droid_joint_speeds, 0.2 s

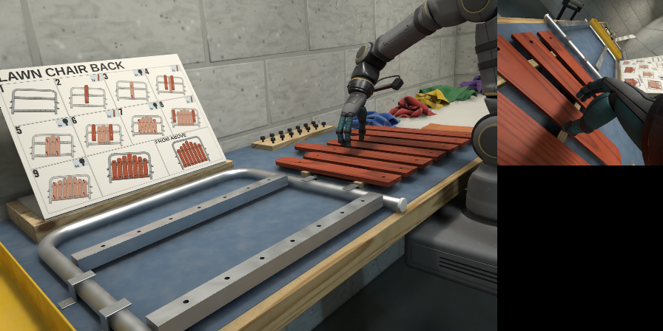R joints 5 4 -8 112 37 77 -116, 385 28 55, 0 0 -100, 1 100 0, 53, tips 13 7 105, 20 72 106, 6 73 105. Torso joints 426. Base. Camera -169 863 289, 73 -63 -27, -67 -73 -10

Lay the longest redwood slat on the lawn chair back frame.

[0.00, 0.00, 0.00, 0.00, 0.00, 0.00, 0.00, 0.32, 0.000, 0.000, 0.000, 0.000, 0.000, 0.000, 0.000, 0.000, 0.000, 0.000, 0.000, 0.000, 0.00]
